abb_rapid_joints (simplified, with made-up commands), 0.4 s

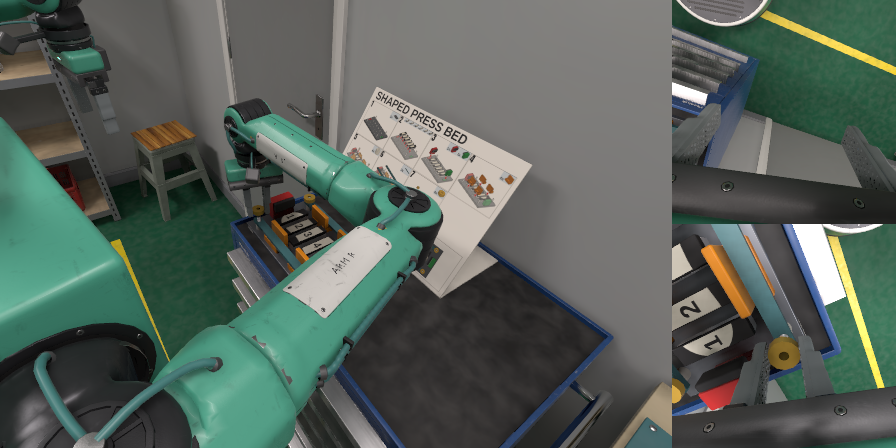R joints 84 -5 -86 85 -96 94 -154, 489 178 69, -1 0 -100, -90 44 1, 26. L joints 27 106 6 137 125 -100 48, 297 380 275, 0 0 -100, 0 100 0, 110. Torso joints 698. Base. Camera 108 -388 593, 58 50 -64, 69 -73 5
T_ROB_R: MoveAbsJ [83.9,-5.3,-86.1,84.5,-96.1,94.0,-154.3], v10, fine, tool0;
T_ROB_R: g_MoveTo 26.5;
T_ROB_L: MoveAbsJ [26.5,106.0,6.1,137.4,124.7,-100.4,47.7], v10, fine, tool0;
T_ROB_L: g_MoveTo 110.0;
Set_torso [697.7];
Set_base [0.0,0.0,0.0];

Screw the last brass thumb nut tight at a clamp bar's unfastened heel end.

T_ROB_R: MoveAbsJ [83.7,-5.3,-86.4,84.7,-96.5,93.8,-153.9], v10, fine, tool0;
T_ROB_R: g_MoveTo 16.8;
T_ROB_L: MoveAbsJ [26.6,105.9,6.1,137.4,124.7,-100.5,47.7], v10, fine, tool0;
